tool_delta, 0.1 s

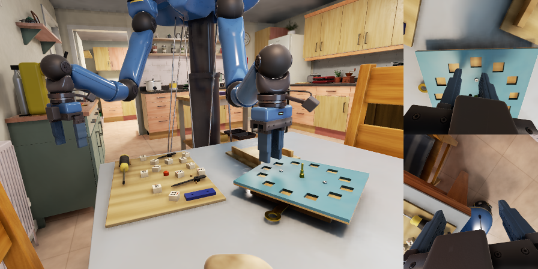R -420 164 651, 0 100 0, -91 0 42, 94. L 163 186 508, 0 100 -1, 83 1 56, 32. Base. Camera 267, -1 24 97, 100 5 0

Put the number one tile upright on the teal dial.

R500500500 L519485497501499481500 B500500500
